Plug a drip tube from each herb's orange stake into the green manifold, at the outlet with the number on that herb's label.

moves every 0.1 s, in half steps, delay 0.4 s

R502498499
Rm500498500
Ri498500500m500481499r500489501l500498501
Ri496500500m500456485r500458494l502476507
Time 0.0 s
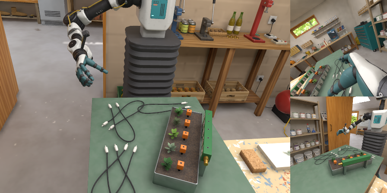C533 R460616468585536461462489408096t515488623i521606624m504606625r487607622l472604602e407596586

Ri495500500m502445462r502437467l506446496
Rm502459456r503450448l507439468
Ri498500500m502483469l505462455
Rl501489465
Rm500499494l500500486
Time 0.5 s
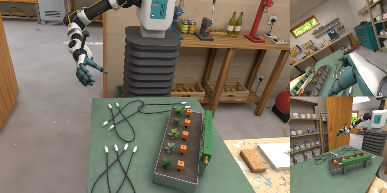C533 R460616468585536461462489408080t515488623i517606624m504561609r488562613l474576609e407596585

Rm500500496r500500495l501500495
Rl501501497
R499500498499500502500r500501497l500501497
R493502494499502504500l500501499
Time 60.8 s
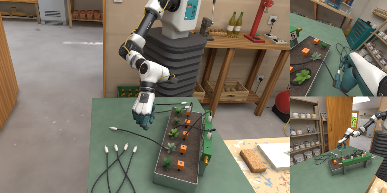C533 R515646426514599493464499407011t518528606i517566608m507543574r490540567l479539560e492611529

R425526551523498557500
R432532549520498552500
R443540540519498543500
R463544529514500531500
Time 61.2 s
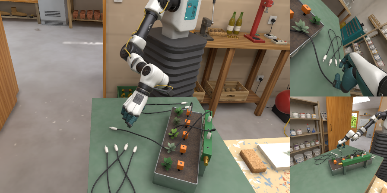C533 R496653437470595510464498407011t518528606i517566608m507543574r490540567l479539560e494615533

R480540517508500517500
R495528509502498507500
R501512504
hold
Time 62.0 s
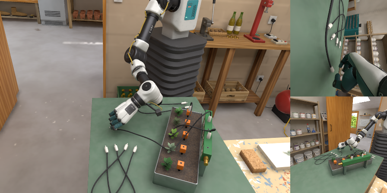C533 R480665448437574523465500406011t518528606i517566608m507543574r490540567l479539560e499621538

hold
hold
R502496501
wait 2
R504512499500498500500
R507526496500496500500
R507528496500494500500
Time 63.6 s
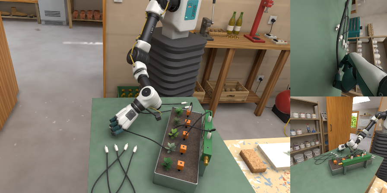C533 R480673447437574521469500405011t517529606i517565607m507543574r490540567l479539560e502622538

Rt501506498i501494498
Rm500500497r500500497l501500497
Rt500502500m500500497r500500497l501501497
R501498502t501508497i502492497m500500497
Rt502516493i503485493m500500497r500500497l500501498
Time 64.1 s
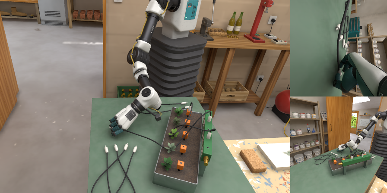C533 R480673447437575520469500405006t518532605i518563606m507543572r490540565l479539558e502622538

Rt502518490i503483490m500500497r500500497l500500498
Rt502519489i503481489m500500497l500500498
Rt502520488i504480488m500500497r499501497l500501498
Rt503520487
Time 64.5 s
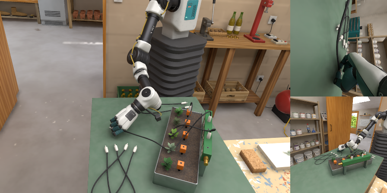C533 R480673447437575521469500405001t518535604i519560606m507543569r491540561l479540555e502622538

Rt503521486m500501498l500501499
hold
Rr500501499l500501499
R501496502
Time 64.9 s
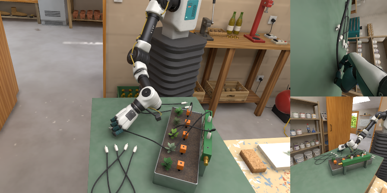C533 R480673447437575520469500405001t517536606i519559607m507543565r490541558l479541552e502622538

R499482502
R503464497499500498500
R512442487496500491500t503518487i503483489m500501499r500501499
R528436475493500479500t503514491i502487493m500501498l500500499
R547442459492498464500t502510493i501491495r500501498
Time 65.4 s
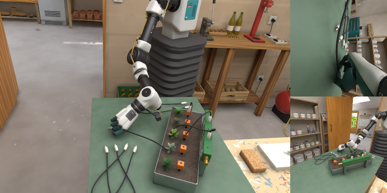C533 R481673447437575520469500405001t517536606i519559607m507544563r490542557l478542551e502622538

R563458447491498454500r500501499
R572466439488498449500t501511493
R573472442490498449500t501513492i502489494m500500501l500500501
R574468444490498449500t502516490i503486492r500500501
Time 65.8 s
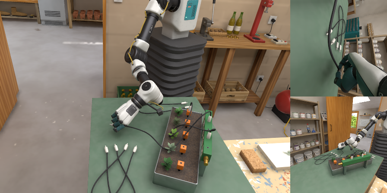C533 R483664444442579519469500405001t518535606i519559607m507545562r490543556l478542550e499620536

R574464446490498449500t502518489i503485491
R573460448490496449500t502520487i504483489
R573460448490496449500t502522485i504481487l501500500
R570468443490496449500
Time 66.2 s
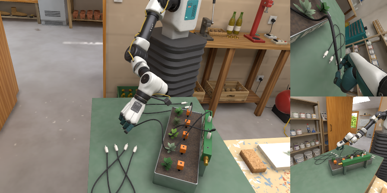C533 R499658431475596511472504404002t518535606i518559607m507545562r490543555l478542550e501614527

R572474439487498451500
R575476443485500450500
R577472451483500449500
R575460463481500451500
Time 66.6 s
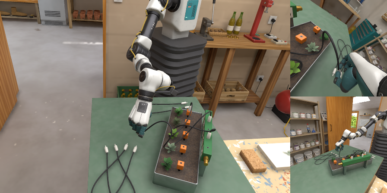C533 R513652421505600505475506403002t519535606i518559607m507545563r490543556l478542551e503610522

R576448476481498451500
R576442489483496449500
R571454498487494452500
R559486505488494461500
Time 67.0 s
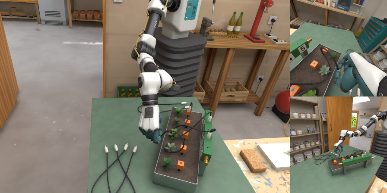C533 R531646407543590495479505402001t519535607i519559607m507545563r490543556l478542551e509605515

R543516508494494471500
R524532509496498484500
R510526507t501519487i503484490
R502514507t501515490i502487493m500500499r499501499l500500499
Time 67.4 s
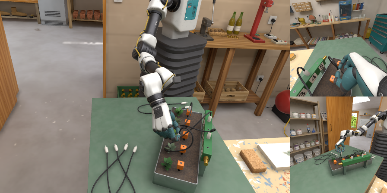C533 R547636404570570488482501402001t519535607i519559607m507545563r490543556l478542551e509605515

R501500504t500510493i501492496
hold
hold
hold
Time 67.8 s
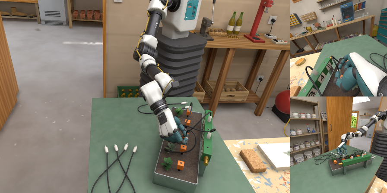C533 R552642405577563488484500401001t519535607i519559607m507545563r490543556l478542551e511607516

hold
hold
R500494506
hold
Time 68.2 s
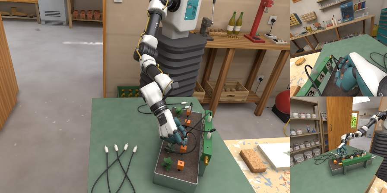C533 R551642405577563487484500401002t518535606i518559608m507545562r489544555l478542550e511607516

hold
hold
R503502505491500502500
R503508505484500506500
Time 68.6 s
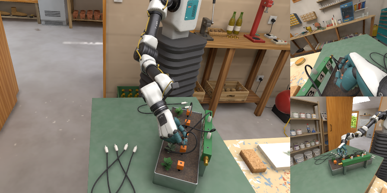C533 R551642405577563488484500401002t518536606i518559608m507545562r489544555l478542550e511607516

R502512507
R501508504495500503500
R501508504498500501500
R501510504496500501500t500510495i502490495m500500501r500499500l500500501
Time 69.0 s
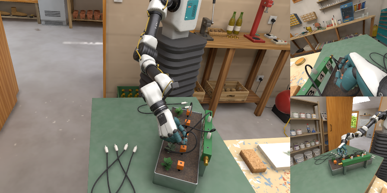C533 R552643405576563485484497401002t518536606i518559608m507545562r489544555l478542550e510608518

R501512504496500501500t500510495i502489494
R501514504496500501500t500513494i503487493
Rt500513493i503486492
Rt500515492i502485491
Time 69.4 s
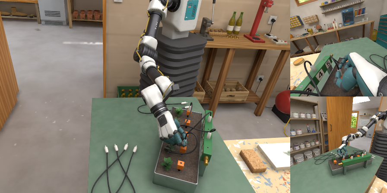C533 R552645405575564482484492402000t519537605i518559607m507545562r489544555l478542550e511609518

Rt501511494i500489494
R501500504
Rt503513492i503488492
Rt503517489i503484489
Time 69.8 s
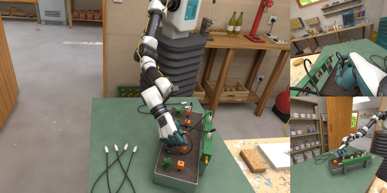C533 R552647405574564481484489402000t518542603i521553605m507545562r490543555l477542551e511609518

Rt504518488i504483488
R503502505500500506500
R505502506501500513500i504482488
R507500506500500521500i504482487
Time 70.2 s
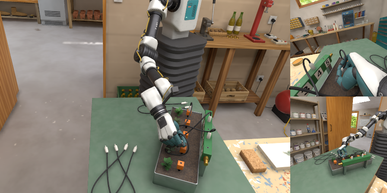C533 R552647405575564480484489402000t517542603i519552606m507546562r490543555l477542551e511609518

R507500504499500527500t504519487
R507500504498500529500
R507500504499500531500
R507502504500500529500
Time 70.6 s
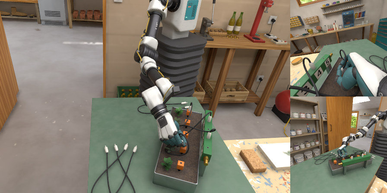C533 R552647405571568480485488402000t517542604i519552606m507545562r490543555l477542551e513610519

R507502504500500529500i504482486
R505504504500500523500
R503504503499500516500
R501504504499500510500
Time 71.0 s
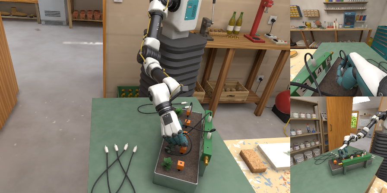C533 R552647405556580480488484402000t517542604i519552607m507545562r490543555l477542551e517611519

Rt504520486
hold
R499502504
hold
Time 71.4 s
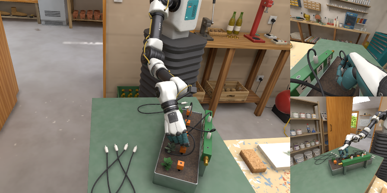C533 R553648405545587479490482402000t517542605i519552607m507545562r490543555l477542551e521611519

Ri504481486
R499504504
R499508504
R499510504
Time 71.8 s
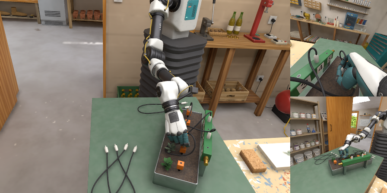C533 R553648405544587479490481402000t517543605i519552607m507545562r490543555l477542551e521612519

R499512504
R499510504i504481485
R498512506
R496514505
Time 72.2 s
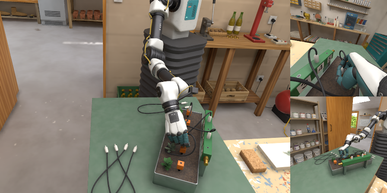C533 R553648405544587479490481402000t517542605i519552607m507545562r490543555l477542551e521612519

hold
hold
hold
hold
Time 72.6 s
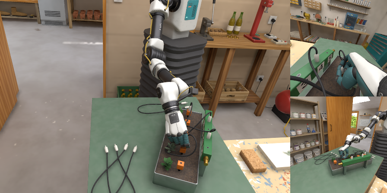C533 R554649405544587479490481402000t517542605i520552607m507546562r490543555l477542551e521612519

hold
hold
R496512505
R494514507
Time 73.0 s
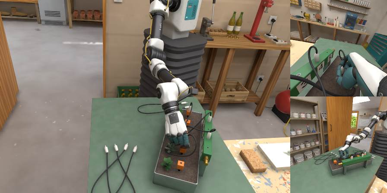C533 R553649405544587478490481402000t517542605i520552607m507546562r490543555l477542551e521612519

R492518506
R492520506
R492520506
R490522505
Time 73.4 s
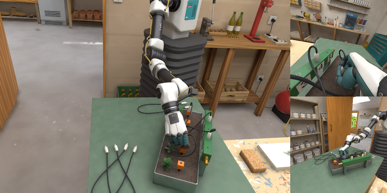C533 R553649405544587478490481402000t517542605i520552607m507546562r490543555l477542551e521612519

R490522505
R490524505
hold
hold
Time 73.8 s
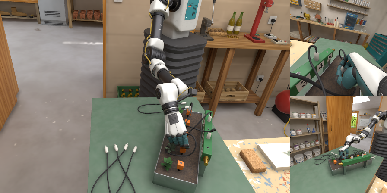C533 R553650405544587478490480402000t517542605i520552607m507546562r490543555l477542551e521612519

hold
hold
R494510505t503518488i503484488m500499502r500500501l501499501
R497504503t502506496i501497495m500498506r500500503l501498503
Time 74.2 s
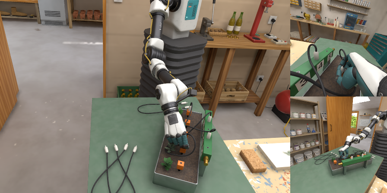C533 R553651405544587478490480402000t517542605i520551607m507546562r490543555l477542551e521612519

R499500504t500489501i498512500m500499507r500498508l501498506
R501496504t500483502i498518500m500499508r500498508l501498507
R501494504t499484503i497518501m499499507
R499494502t499490502i497513499m499500506r500499503
R501490502t500496500i499504500m499500505l500500502
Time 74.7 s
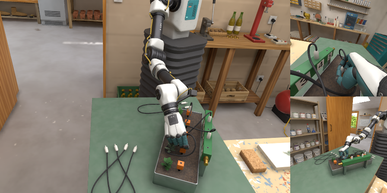C533 R553651405544587479490481402000t518542605i520552607m507544563r490543558l478541552e521612519

R501490504t500498499i500499500m500501506
R494490507m500501506
R490492505m500501505
R490494505i500499500m500500502
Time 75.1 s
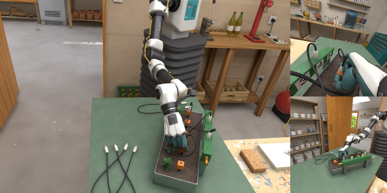C533 R552651405544588479490482402016t517526607i517571607m506543571r490541565l479539558e521612519

Rm500500499
hold
R501496502m500500498
Rm500500498
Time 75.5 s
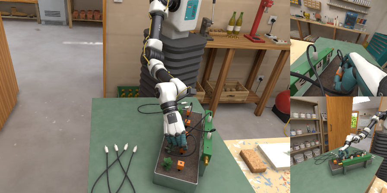C533 R552650406544587479490482402018t517524606i517570607m506544578r490540566l478539560e520612520

hold
R498496506t500502500i500498500m500500498
R491494508t500509497i501491497m500500497r500500499l501500498
R482492511t500503499i500498499m500500499r501500500l501500500
R475488516t501510497i502491497m500500498r500500498l501500498
R470478518t502514495i503486494m500500497r500500497l500500497
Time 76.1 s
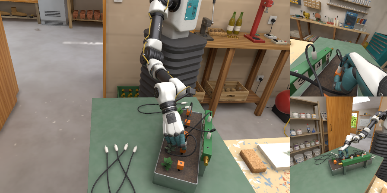C533 R551650406544588479490482402018t517524606i517570607m506544575r490540566l478539560e519612520

R468458516499502502500t502517493i503484492l501500497
R468434516502504507500t499493503i498506504m500500502r500500502l500500502
R470410518503508511500m500499504r500500502l500500502
R477394521503512518500r500500502
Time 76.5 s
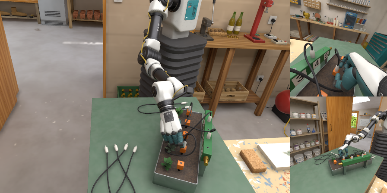C533 R547649408544588479490482402005t518533604i519562605m506544572r490540564l479539558e513613522

R487388523501518519500i499504501m500500501r500500501l500500501
R512396522500522515500
R543408523498526506500
R577430522499528496500
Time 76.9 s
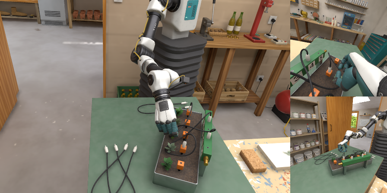C533 R541635411538590478487482402006t517531605i518563607m506543574r490540565l479539559e505611522

R598452520499528489500
R603466517499526487500
R591474516499524489500
R571478512500520492500
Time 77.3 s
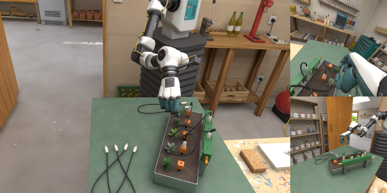C533 R544616415527592473473480406010t517529606i517565608m506543574r490540566l479539559e515612520

R553482511500514494500
R533486508499508496500
R515492506501504498500
R505496504
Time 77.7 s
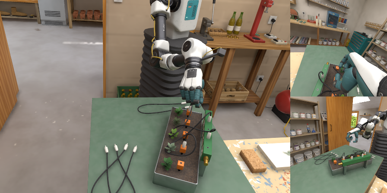C533 R563610417529590467455483412010t517529606i517565608m506543574r490540566l479539559e537612520

hold
hold
hold
B498499502
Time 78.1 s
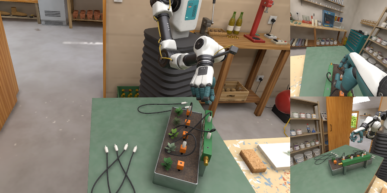C533 R569609418530589466450484415010t517529606i517565608m506543574r490540566l479539559e543611521

B493497507
B488494512
B483491516
B477489521
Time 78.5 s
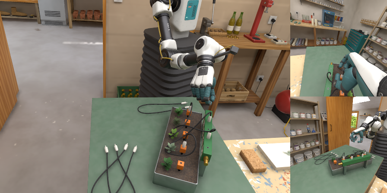C533 R569609418530589466450484415010t517529606i517565608m506543574r490540566l479539559e543611521

B473487525
B469485530
B465482533
B461480537
